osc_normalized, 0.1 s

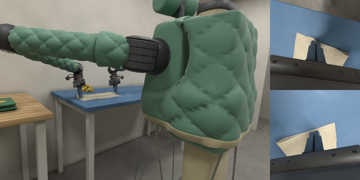R 711 -126 822, -29 0 -96, -96 0 29, 2. L 709 195 822, -28 0 -96, 96 0 -28, 2. Base. Camera -346 670 1040, 71 -69 -14, -69 -72 4

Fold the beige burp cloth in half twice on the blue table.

[-0.009, -0.002, -0.008, 0.001, -0.064, 0.000, 0.92, -0.009, -0.001, -0.005, -0.003, -0.072, 0.000, 0.93, 0.000, 0.000, 0.000]
